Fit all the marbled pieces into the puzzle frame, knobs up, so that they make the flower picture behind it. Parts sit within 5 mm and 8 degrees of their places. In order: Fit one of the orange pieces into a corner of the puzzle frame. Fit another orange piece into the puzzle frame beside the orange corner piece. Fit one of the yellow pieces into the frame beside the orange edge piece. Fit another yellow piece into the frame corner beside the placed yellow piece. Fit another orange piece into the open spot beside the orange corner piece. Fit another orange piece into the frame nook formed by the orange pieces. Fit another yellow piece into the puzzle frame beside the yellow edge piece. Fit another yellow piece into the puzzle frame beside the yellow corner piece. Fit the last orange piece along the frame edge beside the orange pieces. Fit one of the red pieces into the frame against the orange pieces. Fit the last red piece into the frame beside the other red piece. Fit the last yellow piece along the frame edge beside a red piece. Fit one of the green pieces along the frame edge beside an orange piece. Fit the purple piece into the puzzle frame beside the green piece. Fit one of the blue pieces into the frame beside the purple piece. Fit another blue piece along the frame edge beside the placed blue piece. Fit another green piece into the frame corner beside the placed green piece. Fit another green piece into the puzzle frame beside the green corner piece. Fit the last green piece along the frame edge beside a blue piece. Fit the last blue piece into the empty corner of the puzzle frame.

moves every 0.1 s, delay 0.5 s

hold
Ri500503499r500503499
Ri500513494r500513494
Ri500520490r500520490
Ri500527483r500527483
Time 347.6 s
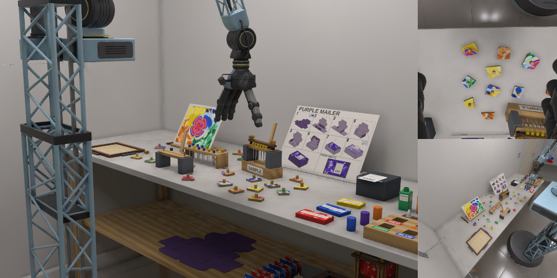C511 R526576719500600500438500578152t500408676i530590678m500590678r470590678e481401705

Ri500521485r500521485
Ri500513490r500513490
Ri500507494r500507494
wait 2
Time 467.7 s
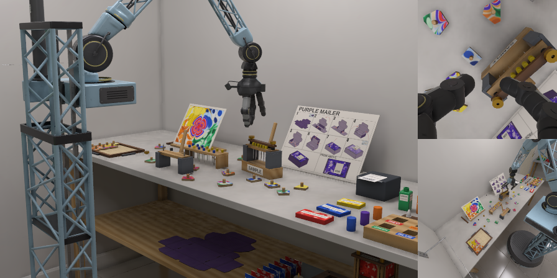C511 R539590790500600501532499595031t500472676i530625657m500526678r470624657e471428774

R547547459500492499500
R535557470500494499500
R523561483500496498500
R511560493500498498500e521547498
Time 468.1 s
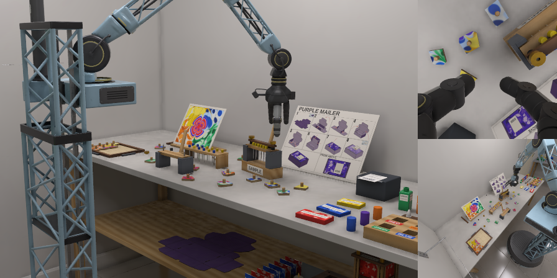C511 R565595767499600500516500599031t500472676i530625657m500527678r470624657e487441760

R504551498
R500537501
R499522502
R499510501
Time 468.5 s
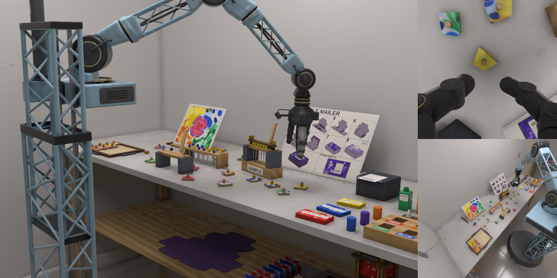C511 R585613750498600500504500600031t500472676i530625657m500526678r470624657e503463748

hold
hold
hold
hold
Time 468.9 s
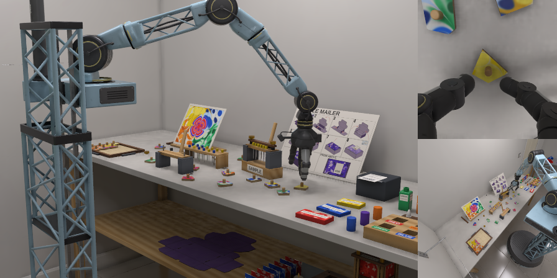C511 R588635748499600500503500600031t500472676i530625657m500526678r470624657e510480747

hold
hold
R499500501
hold
hold
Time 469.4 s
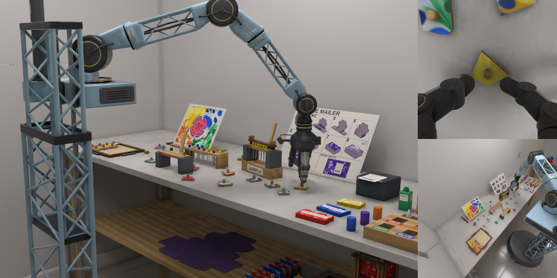C511 R588636748500600500503500600031t500472676i530625657m500526678r470624657e510481747

hold
R500502500t500503500m500496500
R500506500t500505500m500494500
R500511501t500505500m500494500
R500513500t500505500m500494500
R500511500t500505500m500494500
R500507500t500505500m500494500
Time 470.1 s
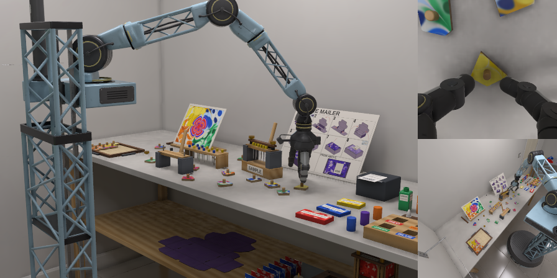C511 R588636748500600500503500600031t500472676i530625657m500526678r470624657e510481747

R500504500t500505500m500494500
Rt500505500m500494500
Rt500505500m500499499
Rt500502499m500496498
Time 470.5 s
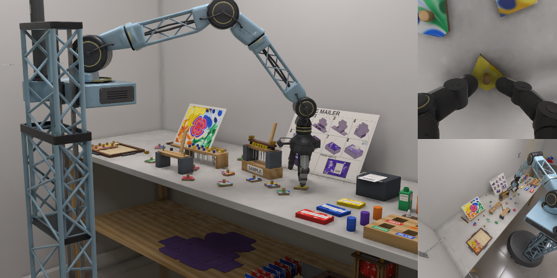C511 R588640748500600500503500600020t500477676i530625657m500520678r470624657e511484747

Rt500504498i500496503m500491496r500496503
R499499501t500506497i500493506m500486495r500493506
R499487501t500507497i500492506r500492506
R499470500i500492506r500492506
